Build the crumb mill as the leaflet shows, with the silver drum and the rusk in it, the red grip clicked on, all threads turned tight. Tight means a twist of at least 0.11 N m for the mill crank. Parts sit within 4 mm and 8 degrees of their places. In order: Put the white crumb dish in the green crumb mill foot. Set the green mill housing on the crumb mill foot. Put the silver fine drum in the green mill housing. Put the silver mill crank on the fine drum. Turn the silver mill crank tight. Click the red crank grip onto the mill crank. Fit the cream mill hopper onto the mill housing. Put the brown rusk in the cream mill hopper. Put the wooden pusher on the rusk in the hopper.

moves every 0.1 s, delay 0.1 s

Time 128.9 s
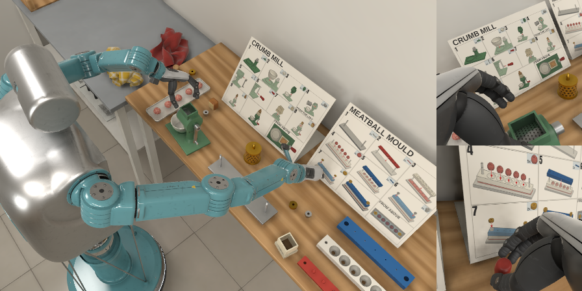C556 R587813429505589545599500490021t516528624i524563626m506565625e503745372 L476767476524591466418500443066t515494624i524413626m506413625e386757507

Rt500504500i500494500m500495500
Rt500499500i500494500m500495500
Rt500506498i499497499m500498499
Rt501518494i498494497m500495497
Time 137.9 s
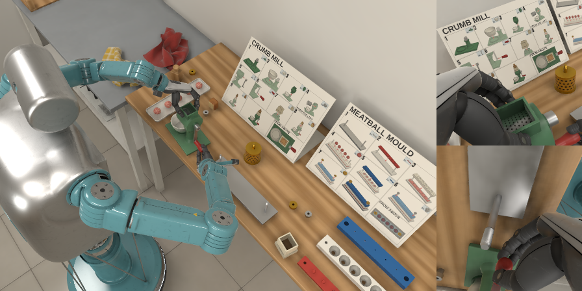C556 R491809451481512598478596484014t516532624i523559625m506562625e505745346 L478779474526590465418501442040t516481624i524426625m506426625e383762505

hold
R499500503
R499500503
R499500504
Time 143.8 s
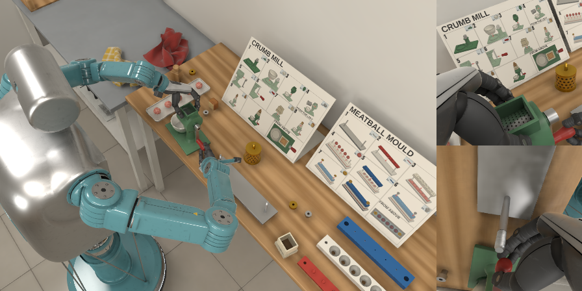C556 R492810453481512597477596484019t515529624i525562625m507565625e505746347 L478780474525591466418500442046t516484624i524423626m507422625e384763505

R500500498t500494500m500506500 L500500500t500510500i500490500m500489500
R500498491i499506500m500503500 L499492501t500507500i500492500m499491500
R501495482 L498483502m499496500
R502485478 L498477503m500501500
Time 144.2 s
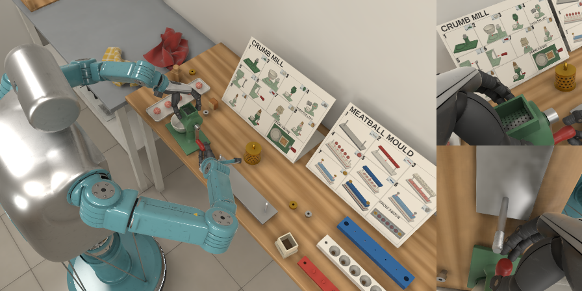C556 R493809451481512597477596484032t515523624i524570625m507571625e504745343 L478778474525591465418500442064t516492624i524414626m507412625e384761505

R502474478 L498475503
R501467482 L498478504m500501500
R499467487 L498482503
R499472491 L499491501
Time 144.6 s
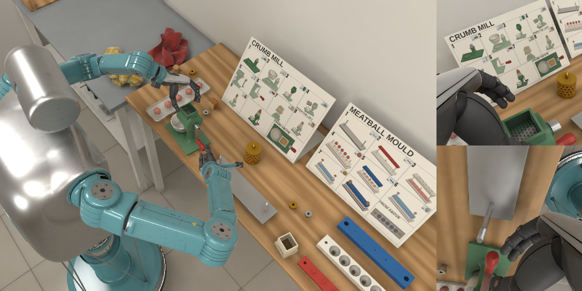C556 R493798442482512597478596484033t515523624i524571625m507571625e504738333 L477768475525591465418500442064t516493624i524414626m507414625e386757507

R499479494 L500496500
R500488497
hold
hold
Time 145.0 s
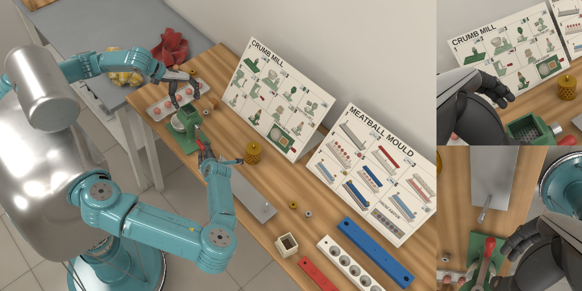C556 R493791440481512597478596483033t515523624i524571625m507571625e503736330 L477767475525591465418500442064t516493624i524414626m506414625e386757507

hold
R501488499500499499500t500494500i500506500m499506500 L490501508499498498500
R503477497500498498500t500488500i500512500m499512500 L478501516497495496500
R510475490499495493500t500484500i500516500m500516500 L466501524495492493500
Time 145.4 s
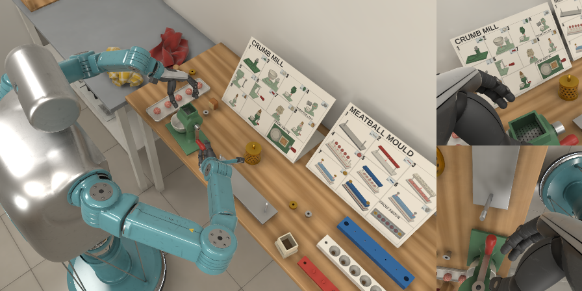C556 R494786439480512597479596483044t515518624i524577625m506577625e503734329 L473767478528589465420501440064t516493624i524414626m506414625e380758509

R517483481499491488500 L460501529493490492500e442508513
R523490476499488485500 L456502532493490492500
R524495475498488484500 L455502532493490492500
R524498475498488484500 L455503532492489491500
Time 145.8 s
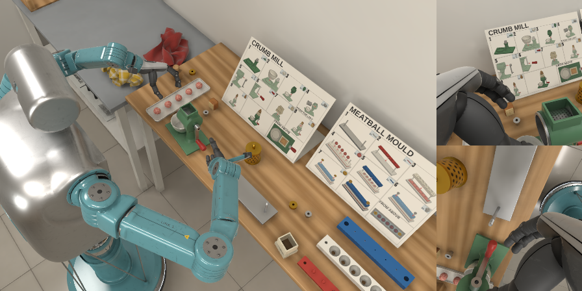C556 R502781430469520593501598480066t515506624i524588625m507588625e501731322 L456767491544581462430504429064t516493624i524414626m506414625e354761513

R523499476498488485500 L455503533492489491500
R523499475498488485500 L454502533493489491500
R523499476498488485500 L456502532493490492500
R522499477499489485500 L461502527494491493500e440448491
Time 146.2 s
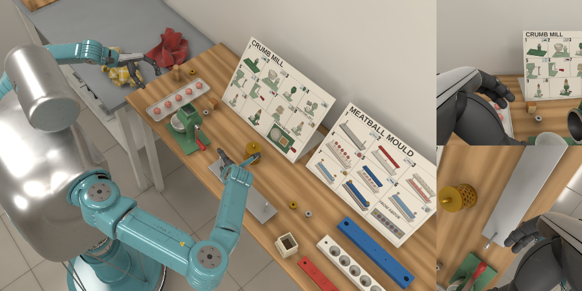C556 R511781420459530586526594480067t515506624i524588625m507588625e498729317 L438767504560570462443504418064t516493624i524414626m506414625e323751510

R520500479499490487500 L467501525495492493500e455434493
R520499479499490487500 L473501520496493494500e473422496
R521499478498489486500 L478501515496495495500e489425497
R522499477498489484500 L483501509497497497500
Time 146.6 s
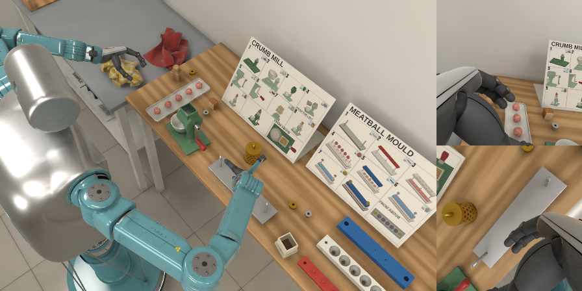C556 R519781411453540579547587484067t515506624i524588625m507588625e496728313 L426767513570562464452504413064t516493624i524414626m506414625e310722508

R523499476498488484500 L491501505
R522499476498488484500 L497500502499499500500
R522499476498488485500
R522499475498488485500
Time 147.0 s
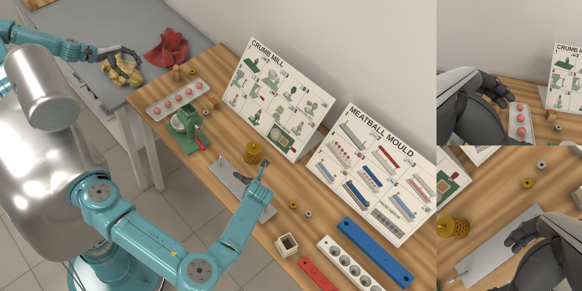C556 R529781400451553569567573492067t515506624i524588625m507588625e493727309 L424767514571561464453503412064t516493624i524414626m506414625e310717507

R522498475499488484500
R522499476499488484500
R522499476498489484500
R522499476498489484500
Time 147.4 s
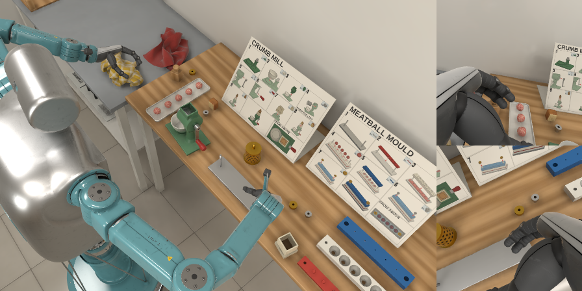C556 R538781390453565560583556503067t515506624i524588625m507588625e491727306 L424767514571561464453503412064t516493624i524414626m506414625e310717507

R522498475498488484500
R521499475498488485500
R521499476498488485500
R521499476498488484500
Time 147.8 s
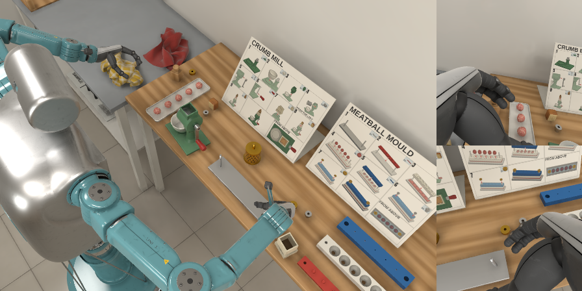C556 R547781379460576550591537517067t515506624i524588625m507588625e489726304 L424768514571561464453503412064t516493624i524414626m506414625e310717507

R521499476499488484500
R521500475499488484500
R521500475498488484500
R521505475498488484500
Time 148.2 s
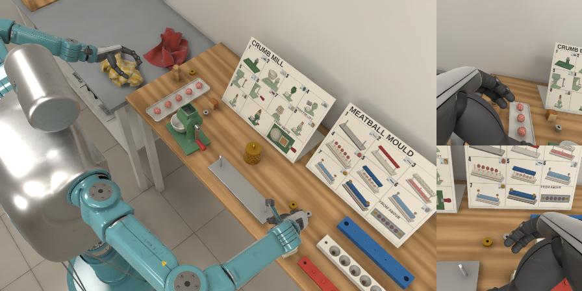C556 R557781369470585543593516533067t515506624i524588625m507588625e487726302 L424768514571561464453503412064t516493624i524414626m506414625e310717507

R521513475498488484500
R517525479498491487500
R510538488499494492500
R504541495
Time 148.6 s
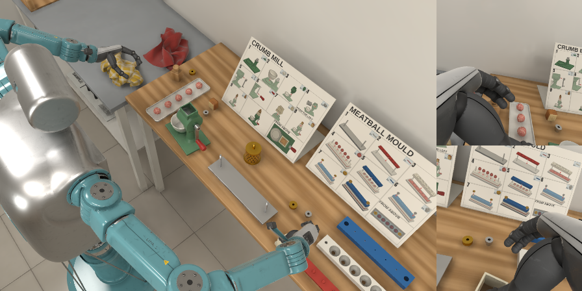C556 R564791360480590538589501545067t515506624i524588625m507588625e489728304 L424767514571561464453503412064t516493624i524414626m506414625e310717507

R502534498
R500522499499500499500
R500510500
hold
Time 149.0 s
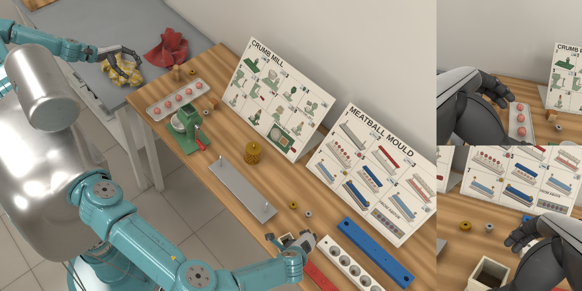C556 R564801360481591537589500546067t515506624i524588625m507588625e491731307 L424767514571561464453503412064t516493624i524414626m506414625e310717507

hold
hold
hold
R499507501
R497515503501500501500t500503500i500497500m500497500
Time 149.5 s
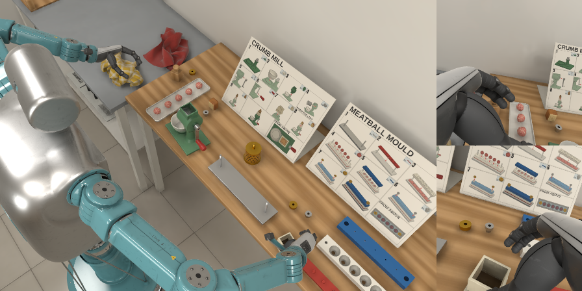C556 R564802360481591537589500545067t515506624i524588625m507588625e491731307 L424767514571561464453503412064t516493624i524414626m506414625e310717507

R497521505t500505500i500499500m500499500
R498522505t501512500i500496500m500496500
R497520505t500502500i500499500m500499500
R498515503t500498500i500498500m500498500
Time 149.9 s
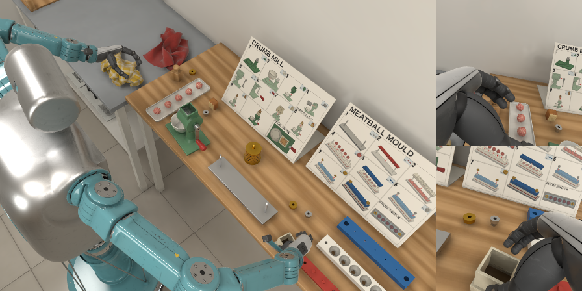C556 R563810362480590538589500545056t516514624i524585625m507585625e492734310 L424768514571561464453503412064t516493624i524414626m506414625e310717507

R499509502
hold
hold
Rt500503500i500497500m500497500
Rt500505500i500495500m500495500
